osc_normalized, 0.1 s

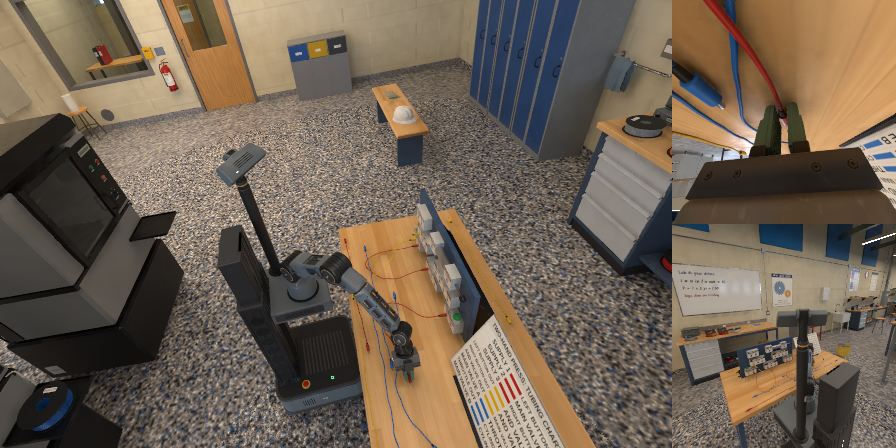R 407 -503 19, -2 -40 -92, 100 -4 0, 12. Base. Camera 217 -1064 1327, 4 76 -65, 97 -19 -15

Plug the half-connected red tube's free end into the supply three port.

[0.000, 0.000, 0.000, 0.000, 0.000, 0.000, 0.99, 0.000, 0.000, 0.000]
